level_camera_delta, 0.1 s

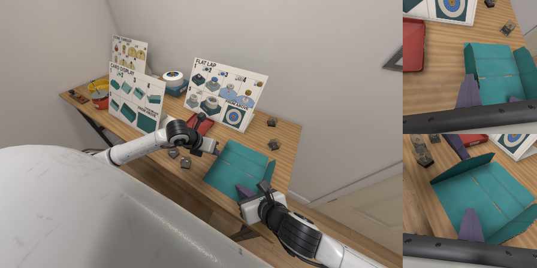R 149 539 189, -20 76 62, 95 0 30, 0. L 65 502 330, 51 81 27, 80 -34 -50, 0. Base. Head 29 49. Camera 1358, 0 75 66, 100 0 0

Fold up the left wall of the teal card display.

R500509499498500500501 L516510491500500500500 B500500500
